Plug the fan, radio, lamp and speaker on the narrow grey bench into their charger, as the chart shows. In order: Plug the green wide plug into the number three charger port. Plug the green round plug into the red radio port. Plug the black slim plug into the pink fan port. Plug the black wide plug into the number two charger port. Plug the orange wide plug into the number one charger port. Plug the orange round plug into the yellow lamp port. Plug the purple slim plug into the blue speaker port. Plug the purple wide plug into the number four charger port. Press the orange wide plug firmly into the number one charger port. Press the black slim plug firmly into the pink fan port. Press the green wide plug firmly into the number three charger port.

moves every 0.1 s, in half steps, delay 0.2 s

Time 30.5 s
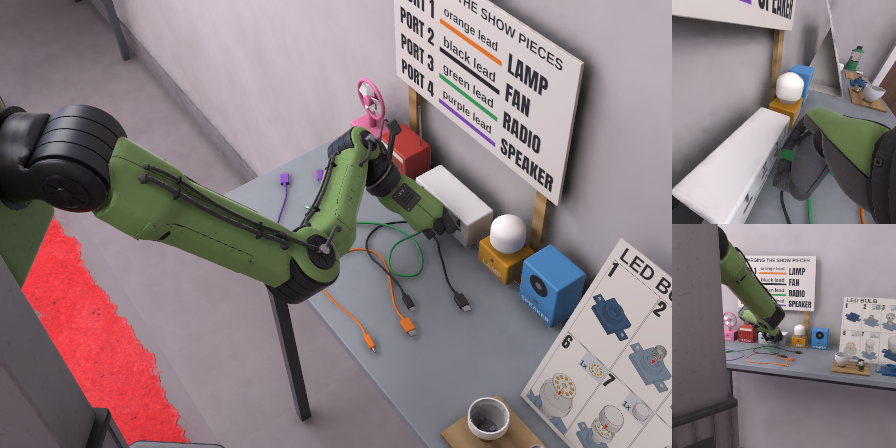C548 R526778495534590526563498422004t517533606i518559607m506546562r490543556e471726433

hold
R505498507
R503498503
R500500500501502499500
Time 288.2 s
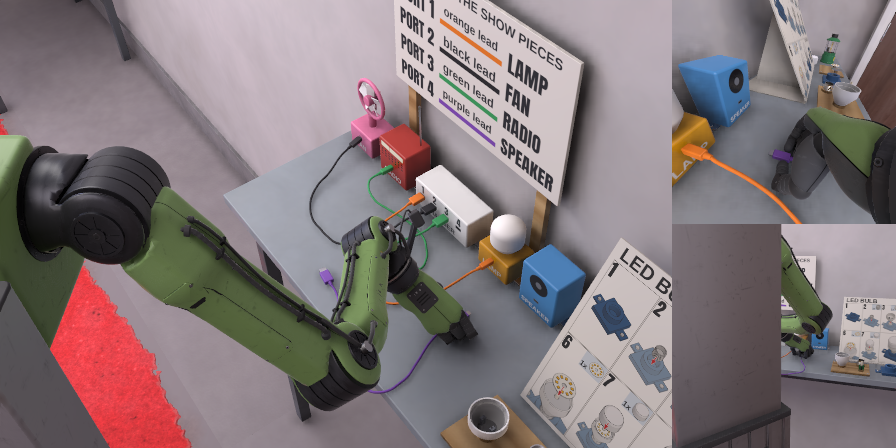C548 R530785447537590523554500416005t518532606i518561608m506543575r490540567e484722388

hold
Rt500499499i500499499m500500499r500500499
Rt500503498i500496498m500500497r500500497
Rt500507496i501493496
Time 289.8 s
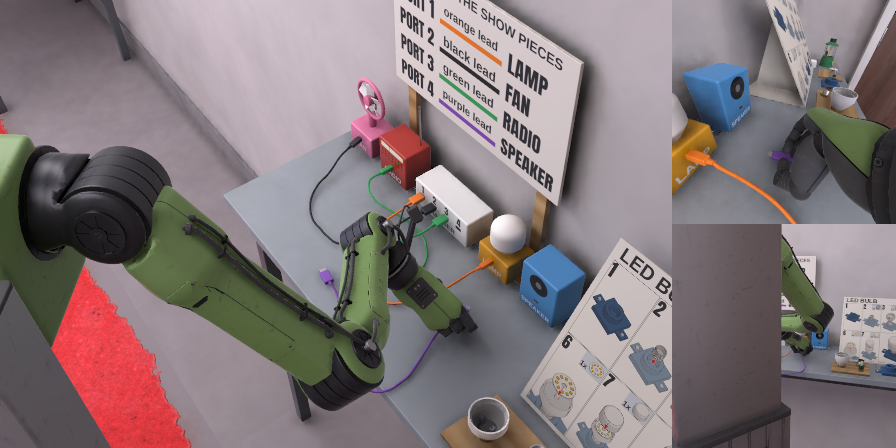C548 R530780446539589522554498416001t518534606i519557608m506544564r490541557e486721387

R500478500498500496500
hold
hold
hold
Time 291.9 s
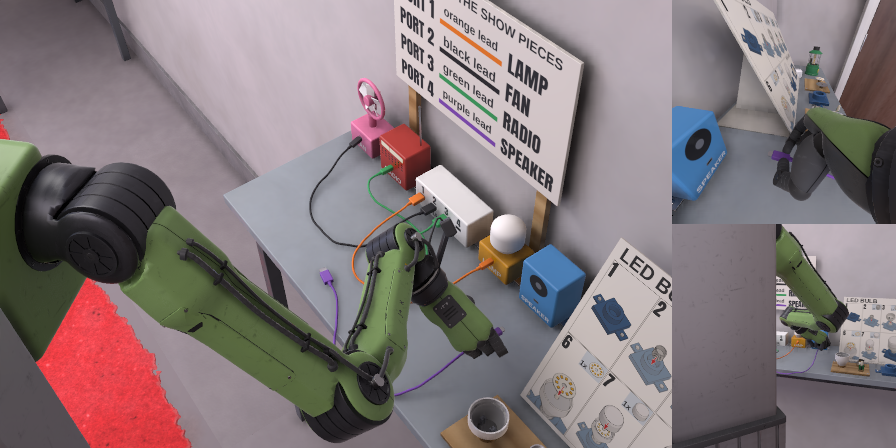C548 R543774433544588521545499410002t518534606i518558608m506545564r490542557e488719379

R536516536t502515492i503485491
R525518521505498503500t502517491i504483489
R512512508t502519489i504482487
R503504502i504483488
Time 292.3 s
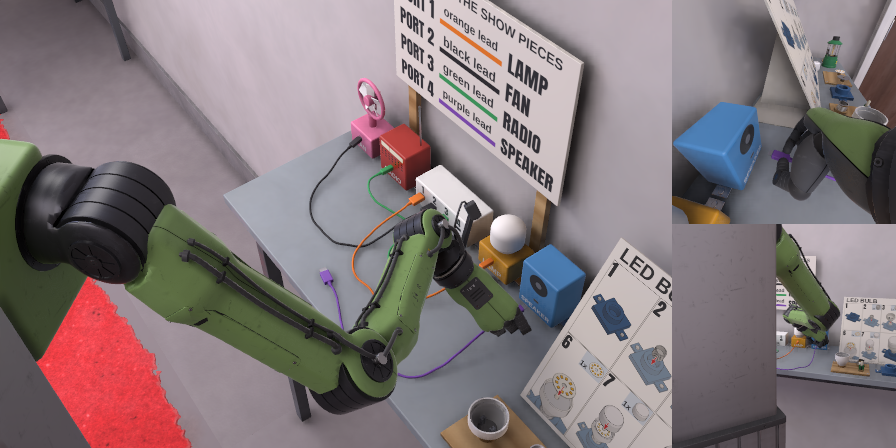C548 R552776442540587527548505412002t519534606i518557608m506545563r490543556e489720387

Rt501514492i503486491m500501499r500500499
Rt500510495i502490494
hold
hold
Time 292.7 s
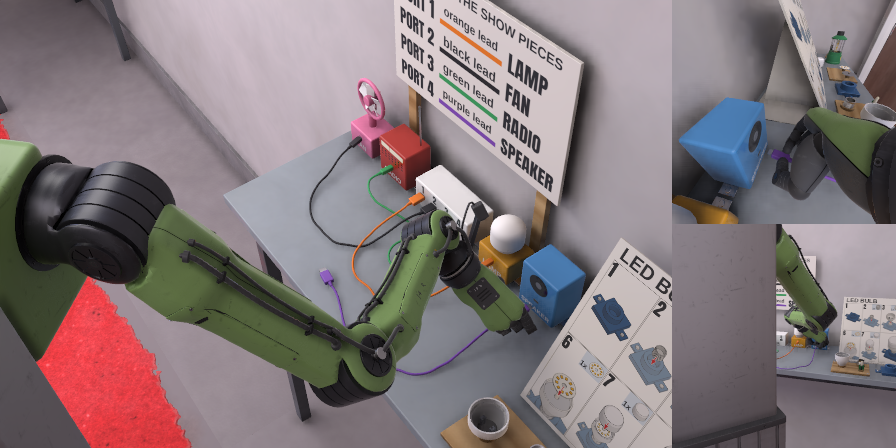C548 R553778443540587528548506413002t519534606i518557608m506545562r490543555e489721387

hold
R505500503494486501500
R512500508489476502500
R512500508492482502500
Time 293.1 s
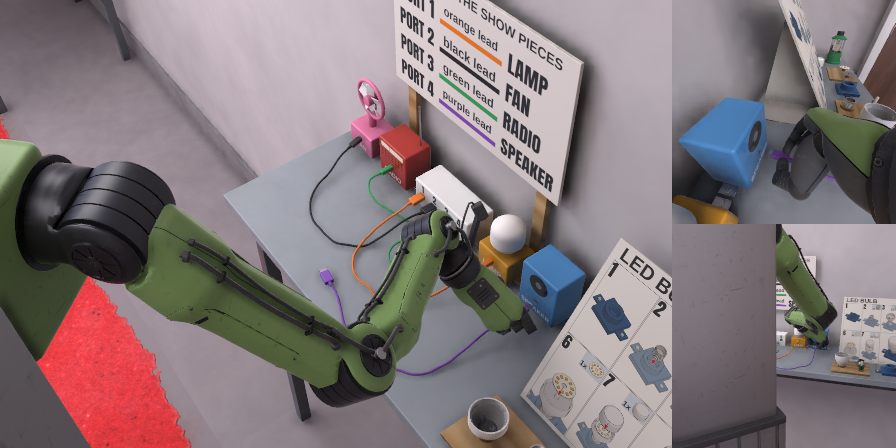C548 R553778443539587528549506413002t519534606i518557608m506546562r490543555e489720387

R508500505
R503500502500498500500
hold
hold
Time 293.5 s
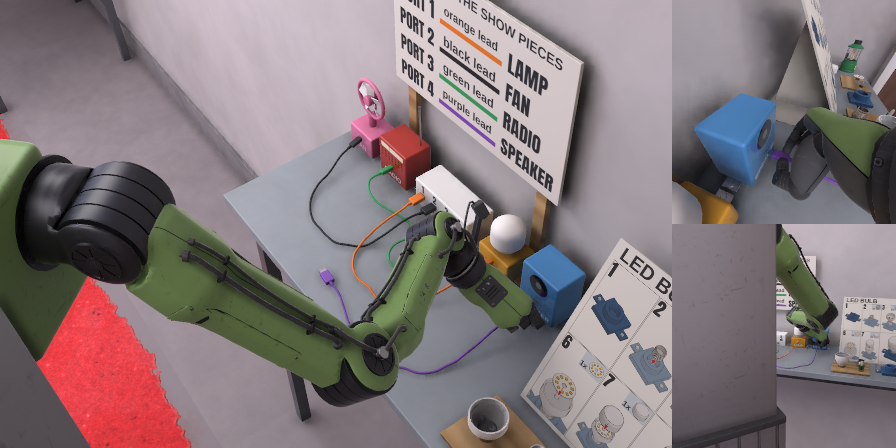C548 R555778444535589528558503419002t519534606i518557608m506546562r490543555e489720387

R501500503
R502502504499500502500
hold
R502500501
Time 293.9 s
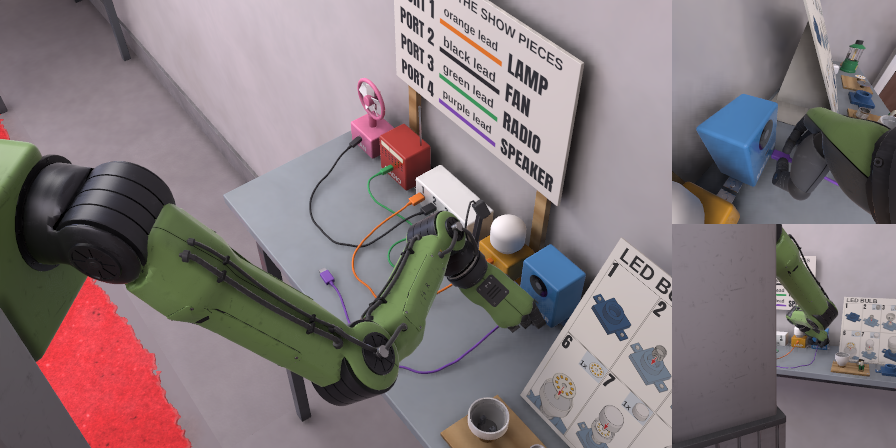C548 R555778445535590528559503419002t519534606i518557608m506546562r490543555e489720388

R503498502
hold
hold
Rt500513493i503487491m500499501r500500501
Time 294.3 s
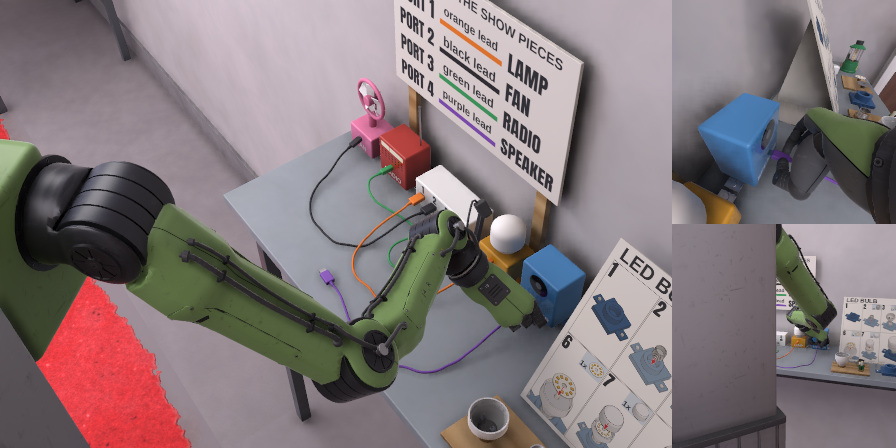C548 R556778445534590528559503419002t519534606i518557608m506546562r490543555e489720388

R502500504t500515492i503485490
R502498504t501517490i504483488
R504498505t501519489i504482487
R504498505t502521487i504480485
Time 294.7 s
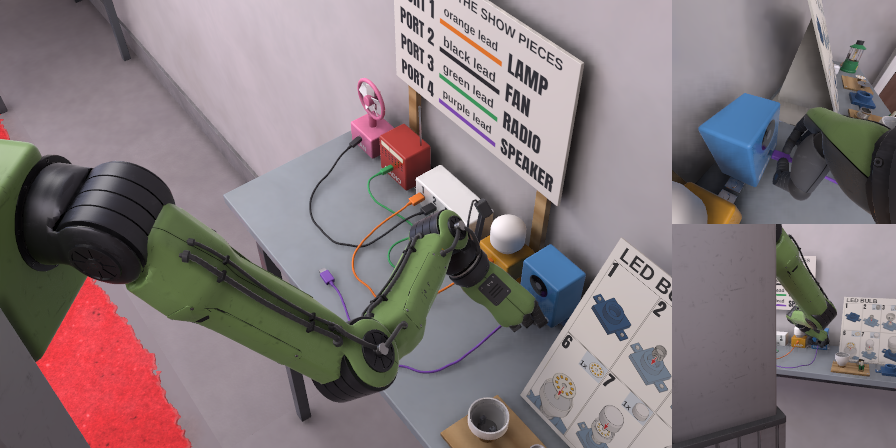C548 R556778445534590528559503419002t519534606i519557608m506545563r490543556e489720389

R504498508
R506498509
R506498509500500500500
hold
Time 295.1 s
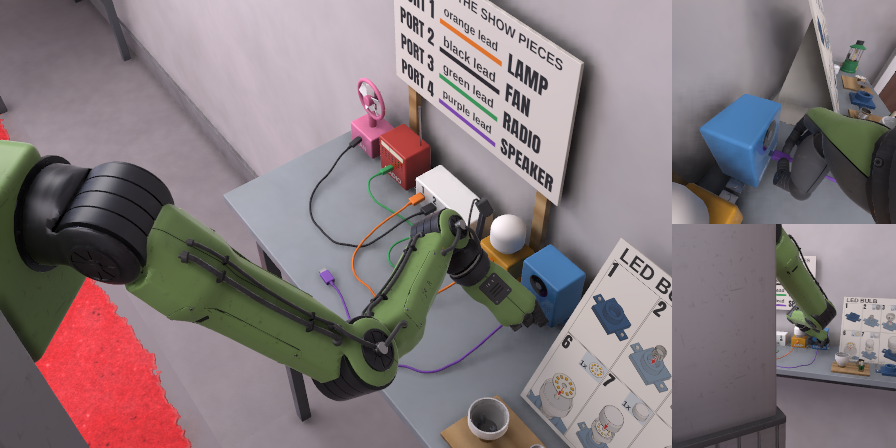C548 R556778445534590528558503419002t518534606i519557608m506545563r490543556e489720389

R506500509
hold
hold
hold
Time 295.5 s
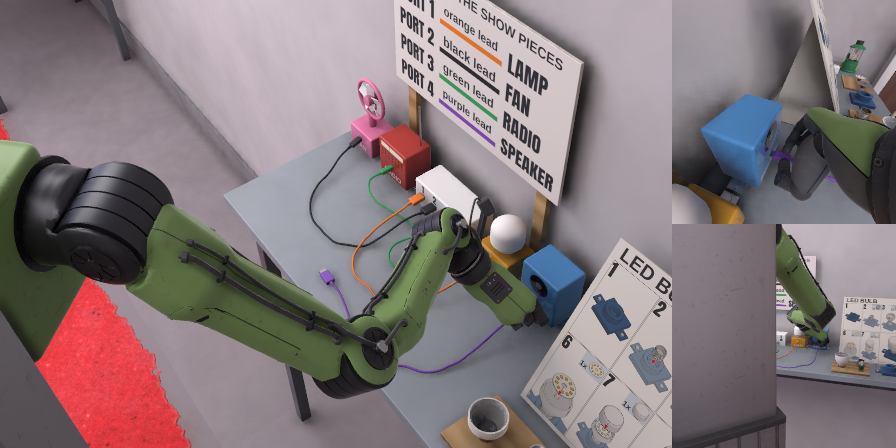C548 R556778445534590528558503419002t517535606i519557608m506545563r490543556e490720390

hold
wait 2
R503498507
hold
R504498508
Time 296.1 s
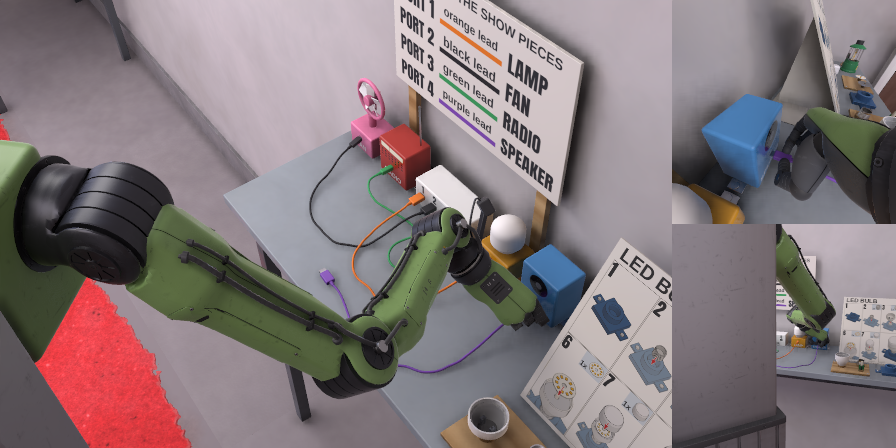C548 R556778445534590528558503419001t517535606i519557608m506545563r490543556e490720390

R506498509
R508498510500498500500
R510500511
hold
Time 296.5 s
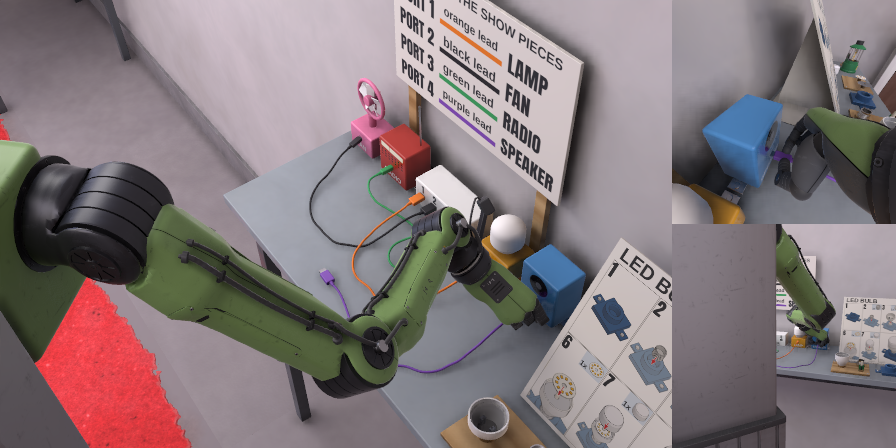C548 R556778445534590528558503419001t517535606i519557608m506545563r490543556e490720390

hold
hold
R506498513
R506498513499500502500
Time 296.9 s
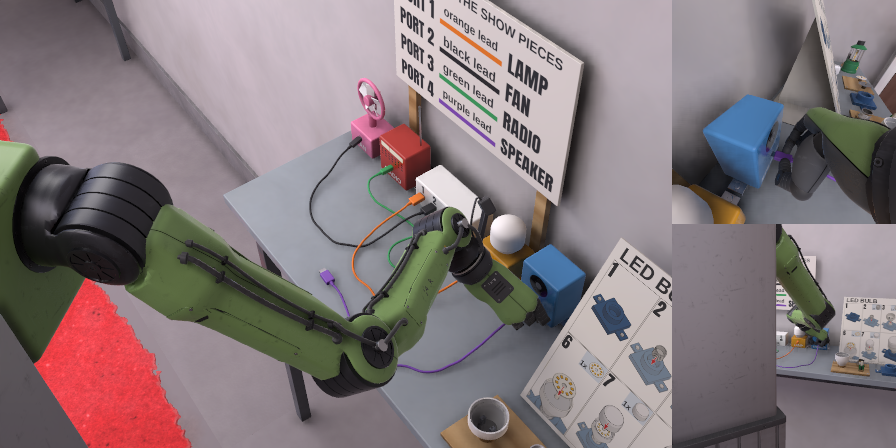C548 R557778445534590528558503419001t516535606i519558608m506545563r490543556e490720390

hold
R507500514502498501500t505520488
R506500516
R507498514
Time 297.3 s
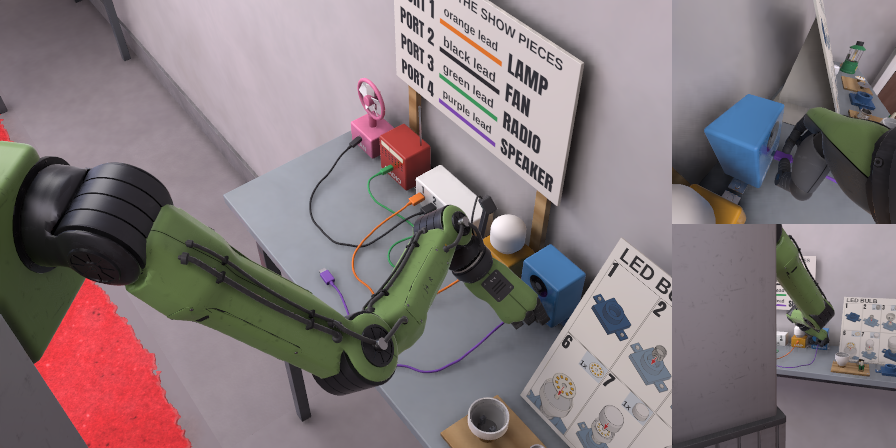C548 R557778446533590527558503419001t517535606i519558608m506545563r490543556e490720391

hold
hold
hold
R505498508t502515492i503485490
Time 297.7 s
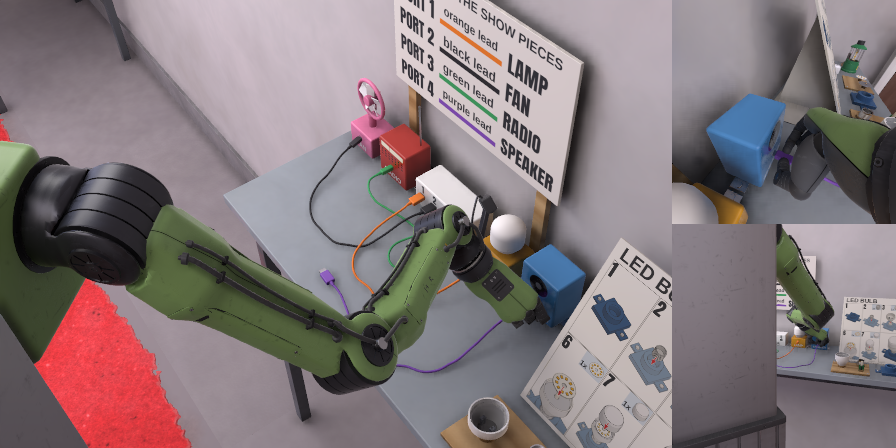C548 R557778446533590527558503419001t518535606i518558608m506545563r490543556e490720391

R502498504499500502500t501504498i501495498
R501500503494504506500t500499500i500501500
R496500499490508508500t500497500i499502500
R487500491492506504500t500496502i499503500
R479502481494502501500t500497501
